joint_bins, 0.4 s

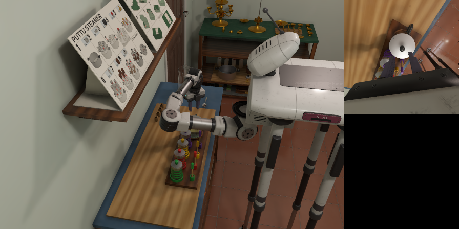R joints -22 99 76 125 -106 -96 -53, 524 -254 1012, 0 0 -100, -78 -63 0, 37. Torso joints 642. Base. Camera 293 1251 2113, 19 -78 -60, -98 -22 -2

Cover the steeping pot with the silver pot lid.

130 139 110 117 110 116 131 86 127 128 128 128
